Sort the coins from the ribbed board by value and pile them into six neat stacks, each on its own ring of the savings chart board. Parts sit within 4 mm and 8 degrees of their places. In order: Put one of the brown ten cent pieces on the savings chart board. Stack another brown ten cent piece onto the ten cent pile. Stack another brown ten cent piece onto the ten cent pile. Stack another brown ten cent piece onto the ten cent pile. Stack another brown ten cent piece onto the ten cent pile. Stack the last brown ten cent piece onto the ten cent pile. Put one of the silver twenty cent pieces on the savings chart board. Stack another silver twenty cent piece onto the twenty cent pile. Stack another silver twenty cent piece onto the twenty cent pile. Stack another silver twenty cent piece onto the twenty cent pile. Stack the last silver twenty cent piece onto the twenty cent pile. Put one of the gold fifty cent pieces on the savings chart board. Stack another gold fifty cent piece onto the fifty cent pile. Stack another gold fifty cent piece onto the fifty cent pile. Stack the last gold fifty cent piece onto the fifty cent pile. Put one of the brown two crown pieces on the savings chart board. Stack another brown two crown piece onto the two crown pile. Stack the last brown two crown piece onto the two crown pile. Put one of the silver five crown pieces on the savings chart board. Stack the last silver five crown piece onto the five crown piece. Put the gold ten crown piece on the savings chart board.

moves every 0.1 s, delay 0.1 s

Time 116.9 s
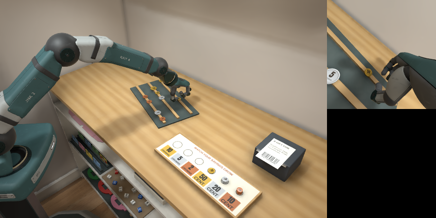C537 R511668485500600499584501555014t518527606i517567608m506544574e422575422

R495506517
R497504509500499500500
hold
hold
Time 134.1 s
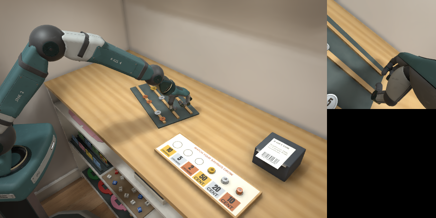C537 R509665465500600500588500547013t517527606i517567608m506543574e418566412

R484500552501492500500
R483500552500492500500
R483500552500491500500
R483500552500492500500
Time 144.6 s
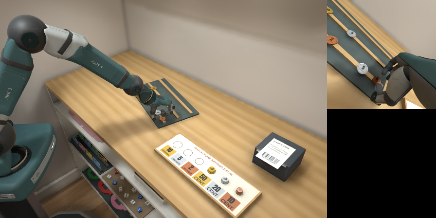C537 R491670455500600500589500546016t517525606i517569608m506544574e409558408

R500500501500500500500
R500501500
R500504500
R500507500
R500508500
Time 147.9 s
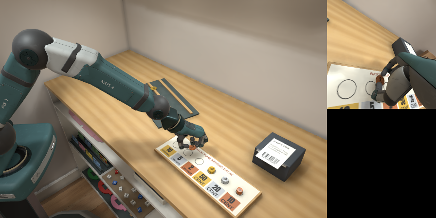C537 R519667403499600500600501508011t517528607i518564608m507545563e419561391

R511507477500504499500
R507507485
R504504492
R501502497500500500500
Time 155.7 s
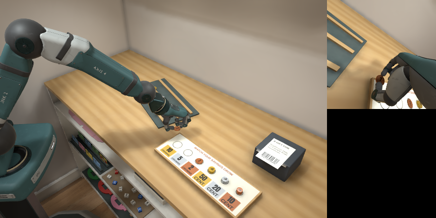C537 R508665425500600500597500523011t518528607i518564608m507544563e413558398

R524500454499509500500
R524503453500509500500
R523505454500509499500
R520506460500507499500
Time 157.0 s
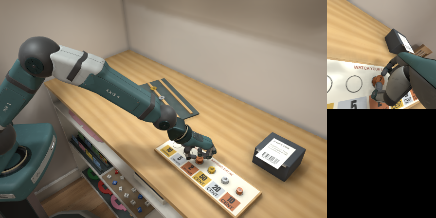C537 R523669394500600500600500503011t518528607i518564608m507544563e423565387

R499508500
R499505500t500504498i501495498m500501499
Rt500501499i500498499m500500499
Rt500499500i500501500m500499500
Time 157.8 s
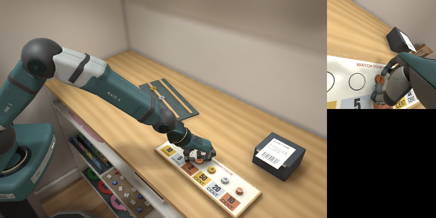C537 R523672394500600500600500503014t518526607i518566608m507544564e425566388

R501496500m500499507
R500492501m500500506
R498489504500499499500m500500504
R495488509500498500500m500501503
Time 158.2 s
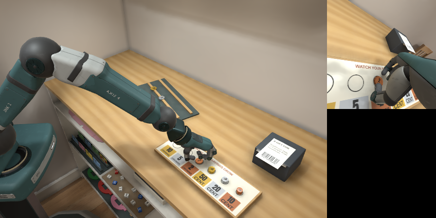C537 R523670395500600500600500503015t518525607i517568608m507543572e424565388

R491488517500497500500
R486489526500495500500
R481493536500493500500
R478497542500492500500
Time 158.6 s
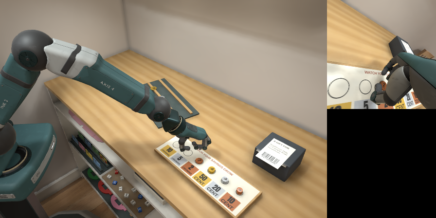C537 R518665404501600500600499509016t518525607i517568608m507544574e419561390

R476500545500491501500
R476500546500491501500
R476500547500490500500
R476500547500490500500
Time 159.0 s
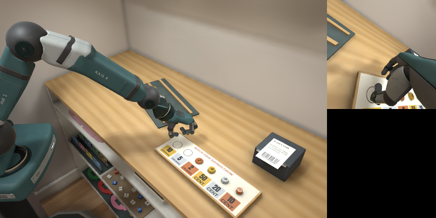C537 R509665422500600500597500523016t518525607i517568608m507544574e414558396

R476500547500490500500
R476500547501491500500
R475500547501491501500
R475500547500490501500
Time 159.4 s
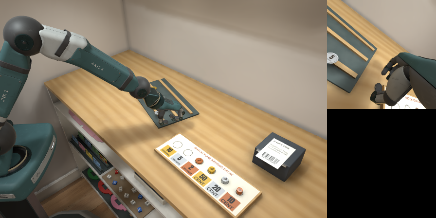C537 R499665442501600500593499537016t518525607i517568608m507544574e410556402

R475500547500490500500
R475500546500490500500
R475500546500490500500
R476500547500490500500
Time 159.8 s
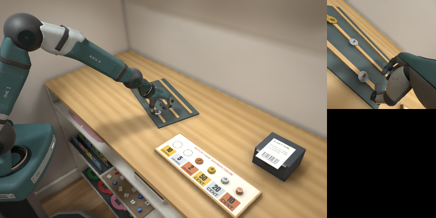C537 R489665461500600499586500551016t518525607i517568608m507544574e407556409

R475500547501490500500
R475501547501491500500
R475503546500491500500
R476506545500491500500
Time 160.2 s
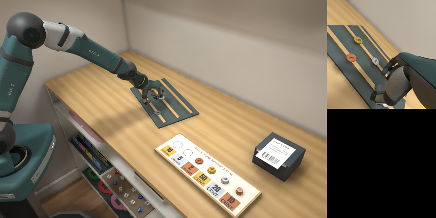C537 R479665481500600500578500563016t518525607i517568608m507544574e405558416

R478508540500492500500
R481507533501494500500
R486507524501496500500
R491507515500497500500
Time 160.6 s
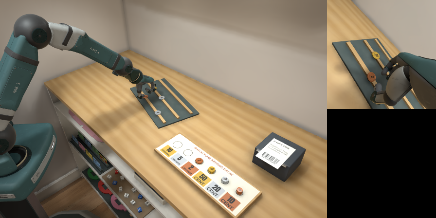C537 R471668496500600500571500571016t518525607i517568608m507544574e404561424

R495504508
hold
hold
hold
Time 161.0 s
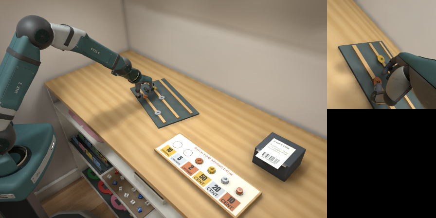C537 R469670499500600500569500572016t518525607i517568608m507544574e404563426

R500504500
R500508499
R500508499
R500505500
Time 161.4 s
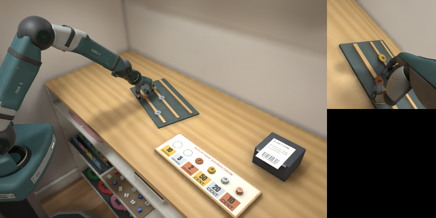C537 R469672499500600500569500572016t518525607i517568608m507544574e404563426

R500502500
hold
Rt500505500i500495500
hold
Ri500495500
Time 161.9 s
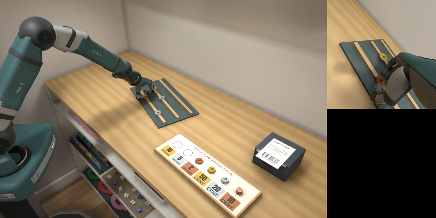C537 R469673499500600500569500572014t518526607i517567608m507544574e405564427

Rt499499499i500499499
Rt500501498i501497498m500500499
Rt500503498i501495498m500500497
Rt501505498i501495498
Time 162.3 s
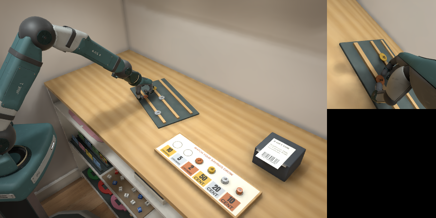C537 R469673499500600500569500572012t517527606i518564608m507544574e405564427

R500496500m500500497
R501492499t500506498i501493498m500500497
R502488496500501500500m500500497
R504487491500502500500m500500497
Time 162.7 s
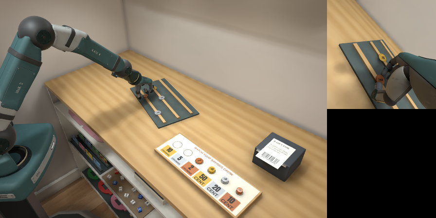C537 R469671499500600500569500572011t518528607i518564608m507544570e404563426

R509486483500504500500
R514487474500505500500m500500497
R519492464500507500500
R523497458500509500500m500500497
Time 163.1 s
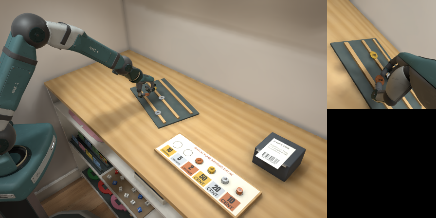C537 R473666492500600500573500568011t518528607i518564609m507544567e403560421

R525500455500510500500
R525500454499509500500
R525500454499509500500m500501499
R525500453500510500500
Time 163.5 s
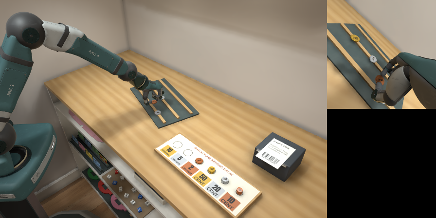C537 R482665474500600500582500558011t518528607i518564609m507544564e405557414

R525500453500510500500
R525500453500510500500
R525500453499510500500
R525500453499510500500
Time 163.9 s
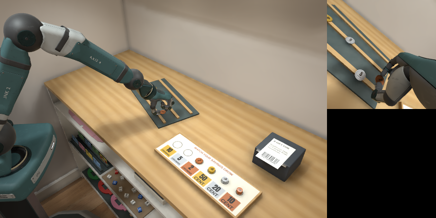C537 R492665454500600500589500545011t518528607i518564609m507545563e408556407

R524500453500510500500
R524500453500510500500
R525500453500509500500
R525500453499509499500
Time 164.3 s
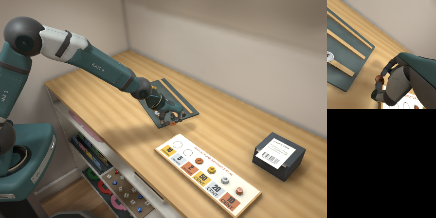C537 R502665435500600500595500531011t518528607i518564609m507545563e411557401

R525499453500509499500
R524499453500510500500
R524503453500509500500
R524505454499508500500
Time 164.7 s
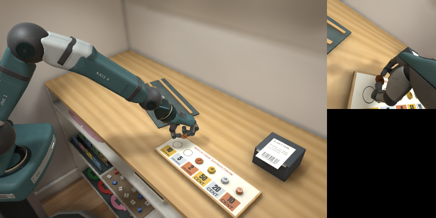C537 R513665416500600500599500517011t518528607i518564609m507545563e416559395

R521506459500507500500
R517505466500506499500
R511505476500504499500
R507505484500503500500
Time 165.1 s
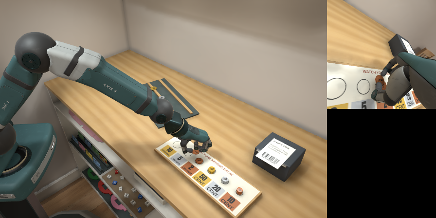C537 R522667399500600500600500506011t518528607i518564609m507545563e421563389

R504503491
hold
hold
hold
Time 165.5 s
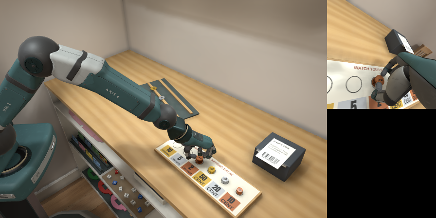C537 R523669395500600500600500503011t518528607i518564609m507545563e423565388

R500504500
R499508500
R499508500
R500505500t500504498i501495498
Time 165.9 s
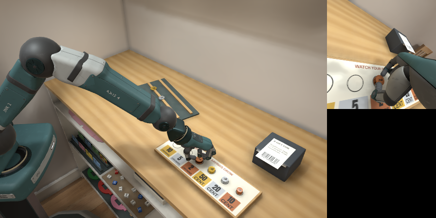C537 R523671395500600500600500503011t518528607i518564609m507545563e424565388

Rt500501499i500498499
Rt500499500i500501500
Rt500497500i500503500
hold
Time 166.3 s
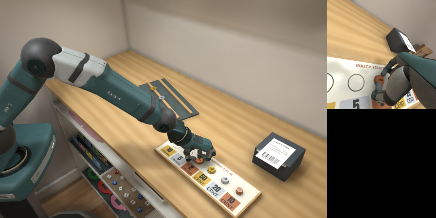C537 R523671395500600500600500503012t518528607i518564608m507545563e424566388

Rt500499500i500503500m500499502
Rt499498500i499504500m500499505
R500496500i499503499m500498507
R499492500t499498499m500499507
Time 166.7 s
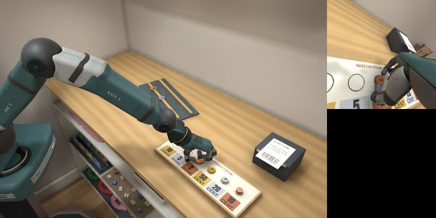C537 R523671395500600500600500503017t517525607i517569608m507544567e424566388

R497490503500499500500m500500506
R495490508500498500500
R491489517500497500500
R487489525500495500500
